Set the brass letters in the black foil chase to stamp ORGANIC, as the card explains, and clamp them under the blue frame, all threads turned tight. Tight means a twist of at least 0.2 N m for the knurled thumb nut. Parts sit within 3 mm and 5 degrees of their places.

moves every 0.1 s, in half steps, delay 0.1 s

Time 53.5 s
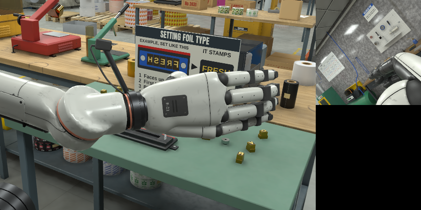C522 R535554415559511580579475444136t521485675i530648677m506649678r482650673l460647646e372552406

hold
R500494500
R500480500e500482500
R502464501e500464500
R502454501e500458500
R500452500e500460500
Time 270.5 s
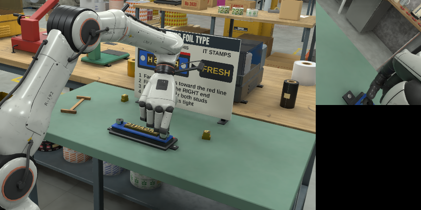C522 R511629506500600499477499403007t522545654i525584657m509562592r486558582l469558574e454539459

R502500501502562501500t504517493i503484491m500502498
R502500501501562502500t505517493m500501499r500502499
R502500501501558502500r499502499
R502500499500536500500
R502500499502512501500
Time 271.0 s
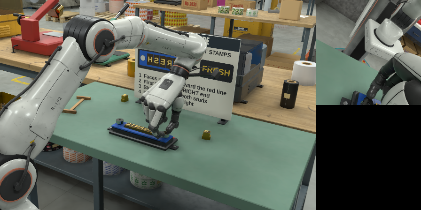C522 R511629507500600499431499428008t521545654i525584657m509564589r486560580l469559572e463544460

R502500499502502501500
hold
R502500499500506500500
R502500501500532500500
R502500501500558500500
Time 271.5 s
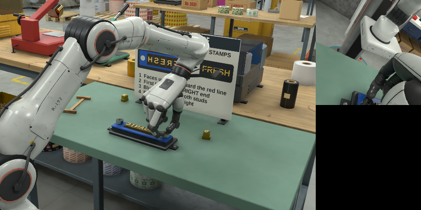C522 R511629507500600499426500432007t521546654i525584657m509564589r485561580l469559572e463545460

R504500499502566501500
R504500499502560501500
R504500499502538501500
Rt509517493
hold
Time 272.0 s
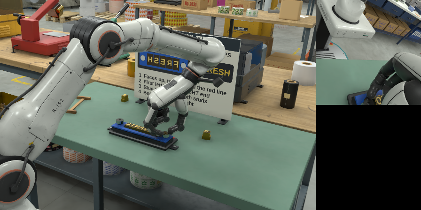C522 R511629507500600499404499472007t519546654i525585657m509564589r485561580l469559572e467544455

R502500499502502499500
hold
hold
Rt508513495i503487494
R502500499500504500500t503504498i501495498
R502500499500502500500t500499500i500501500
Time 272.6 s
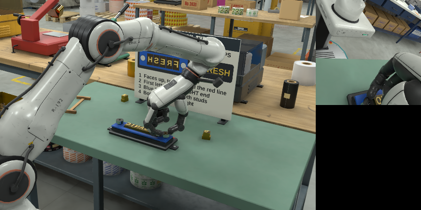C522 R511629507500600500404500472007t519546654i525585657m509564589r485561580l469559572e467543454

R503500497500494500500t500498500
R501500498502470501500t499497501i499502500
R498500499500444500500t500497500i500502499
R496500499500426500500t500496500i499505499m500499502r500499502l500499502
R496500499498418499500t503498500m500499508r500498506l500500504
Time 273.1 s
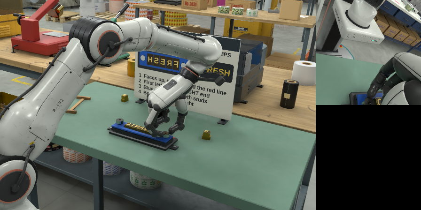C522 R511629507500600500412500452012t519543654i525588657m509564589r485561580l469559572e466544457

R495500496499410498500t504499500m500497511r500498505l500498504
R497498497499408498500i500501500m500498510r500498509l501497508
R497496495498408499500t502501500i500499500m500500507l501498506
R497496495498406499500m500501505r500499506l500501504
R499496496499406498500r500500503l501500502
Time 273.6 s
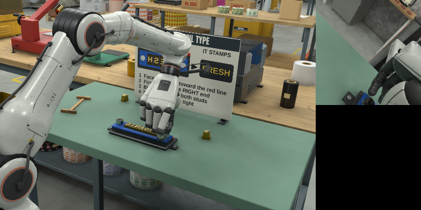C522 R511629506499600501476501403014t523541654i524592657m509561602r486557590l469556581e455540459

R499496498499414496500t501500500r500500502
R498496499499446498500l501499502
Rr500500501
R499498498501496498500t500501500
hold
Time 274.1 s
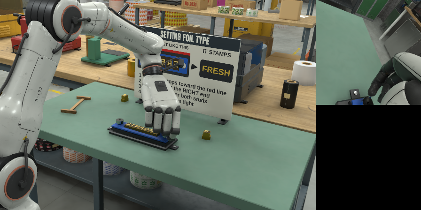C522 R511629506499600500535500406014t524541654i524592657m509562605r486557593l470556584e445532452

R499498498500500500500
hold
hold
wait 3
R499498496
hold
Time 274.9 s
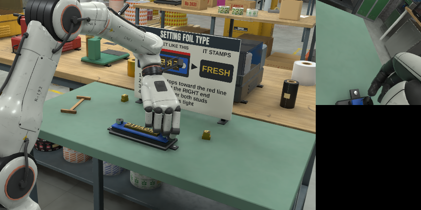C522 R511629506500600500536500407014t525542655i524592657m509562605r486557594l469556584e445531452

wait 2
Rt499500500i501495500
hold
Ri501495500
Ri500495500
Ri500495500
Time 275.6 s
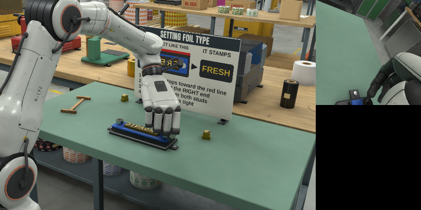C522 R511629506500600500536500407012t524541655i525587657m509562605r486557594l469556584e445531452

Ri500495500
Rt501504499i501497498r500500499
Rt501511496i502492495m500500496r500501496l501500497
Rt502517494i503486492r500500496
Ri502487493m500500495r500500496l501501496
R498500499500524500500t501510496i501491495m500500495r500500496l501501496
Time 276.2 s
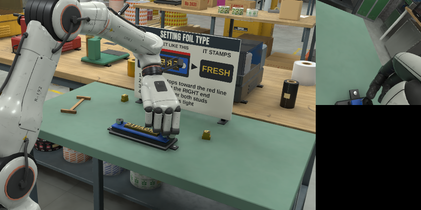C522 R511629506500600500536500407008t524543654i526583656m509562602r486557591l470556582e445531452

R498500499500564500500t501510496r500500496
R498500501500592500500t502512495i502489494m500500496r500501496l500501497
R499502502499600502500t504514494i502488494m500500496r500501496l500501497
R504504501499602502500t505516494i502487494m500500496r500501496l500501497
R504504501499602502500i503486493m500500496r500501496l500501497
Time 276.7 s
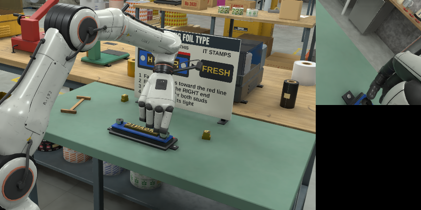C522 R510628506501600500477500403007t520544654i526583655m509562595r486558585l470558577e454539459

R504504501501580502500t508516494m500501496l500501497
R504504499501540502500t510516494r499502498
hold
hold
R505506497502534501500t512516493m500501499r500502499
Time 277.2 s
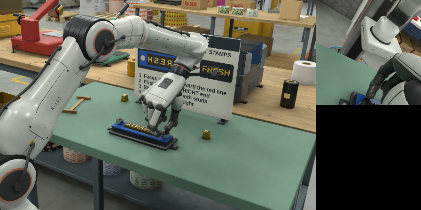C522 R510628507500600499429500429007t517545654i527583656m509563590r486559581l469559573e463544460

R507506498500562500500
R510504495500546500500
R509504492502516501500t509515494
hold
R509504492
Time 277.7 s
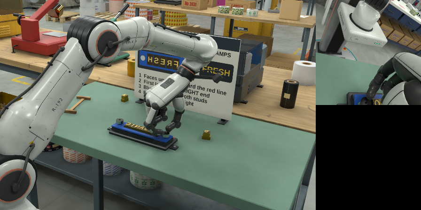C522 R510628508500600499412500452007t516545654i527582655m509564589r486561580l469559572e465544457

R509504492500502500500t508511496i501489495
R509502492500504500500t503504499i500496499
Rt500499500i500501500
R509498492500500500500t501498500
R506494494500492500500t500497500i501501500
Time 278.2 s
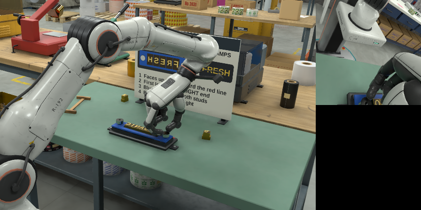C522 R510628507500600500411500454007t516545654i526583656m509564589r486561580l469559572e466544457

R501494496500466500500t500496500i500501499
R499498498500440500500t501494500i499506499m500499503r500499502l500499502
R497500497500424500500t504495501i498510500m500499508r500500505l500499504
R495498496501416498500t506498501i498508501m500499508r500497508l500498504
R495496496499414498500t505500501m499500509r500499504l501498508
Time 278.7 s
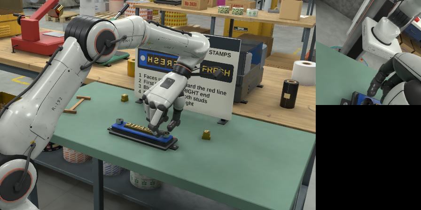C522 R511628507499600501436500423017t518539654i526591655m509563592r486560582l469558574e462544459

R497498495499418498500t503500500m499499508r500496506
R499498498498448499500t502500500m500499507r500497505l500501504
R499498498498482499500l501500502
Rm500500502r500500503l501500502
Rr500501502
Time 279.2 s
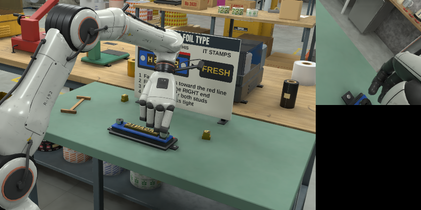C522 R511628506499600500486500401019t523538655i524595656m509562605r486556591l469557582e453538458

Rt501503500i500498500l500499502
Rt501502500l500499501
R500498500500502500500t501507498i501494498m500500497r500501497l501500498
R500498500500500500500t500499500i500499500m500501500r500501500l501500500
R499498498500492500500t500504499i500495499m500500498r500501499l501500498
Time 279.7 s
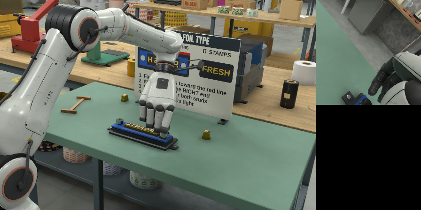C522 R511628506500600500486500401014t524541654i525592656m509562605r486557593l470556584e453538459

R499498496500470500500t501508497i501492497m500500496r500500496l500500496
R499498496501448498500t501510497i502491497l501500496
R499498496501438498500t500499501i499504502m500500503r500500503l500500502
R498498493500440500500t499497501m500500503r500500503l500500503
R498504493500462500500t498496501m500500503r500500503
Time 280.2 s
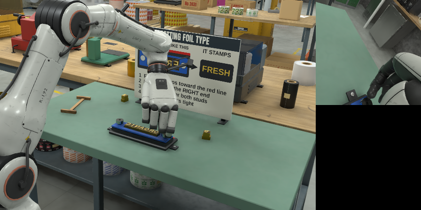C522 R511628506500600500514500401007t526544654i526584653m509562600r486557589l470556580e447534455

R499508498t499498500m500500502r500500502l500500502
R500506500
hold
Rt501500501
hold
Rt501504501i500497500
Rt501505500i501495500
